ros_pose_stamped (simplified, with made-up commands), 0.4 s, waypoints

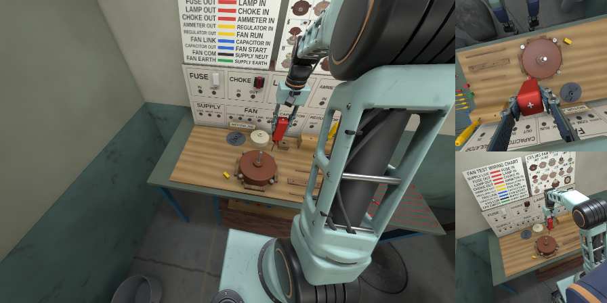R 515 21 287, -1 -1 -100, -7 100 -1, 41. Base. Camera -5 149 722, 61 12 -78, 19 -98 0
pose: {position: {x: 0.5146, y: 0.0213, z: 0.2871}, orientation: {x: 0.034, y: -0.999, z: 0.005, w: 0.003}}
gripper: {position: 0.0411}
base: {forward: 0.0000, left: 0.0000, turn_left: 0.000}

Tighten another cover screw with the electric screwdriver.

pose: {position: {x: 0.5158, y: 0.1036, z: 0.2996}, orientation: {x: 0.018, y: -1.000, z: 0.005, w: 0.000}}
gripper: {position: 0.0314}
base: {forward: -0.0001, left: 0.0003, turn_left: 0.000}
